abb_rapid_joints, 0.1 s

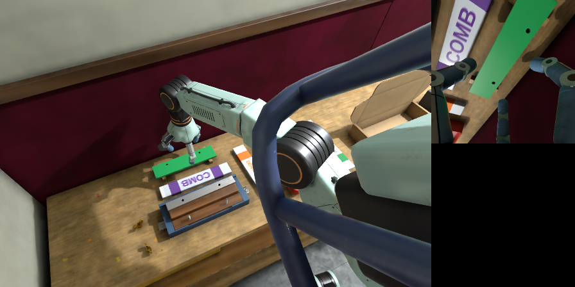R joints -30 43 50 -7 74 24, 566 315 78, 6 1 -100, 99 11 6, 84, tips 0 -50 146, 43 25 146, -43 25 146. Torso joints 164. Base. Camera 2 374 783, 61 -18 -77, -31 -95 -3
MoveAbsJ [-29.7,42.5,50.5,-6.8,73.9,24.2], vmax, fine, tool0;
g_MoveTo 83.8;
Set_thumb [0.0,-49.9,146.5];
Set_index [43.5,24.7,146.4];
Set_middle [-43.1,24.9,146.3];
Set_torso [163.5];
Set_base [0.0,0.0,0.0];

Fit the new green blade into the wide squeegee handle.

MoveAbsJ [-30.3,47.2,43.3,-6.4,77.9,25.3], vmax, fine, tool0;
Set_thumb [0.0,-49.3,146.0];
Set_index [43.2,24.5,146.8];
Set_middle [-43.5,25.4,146.9];
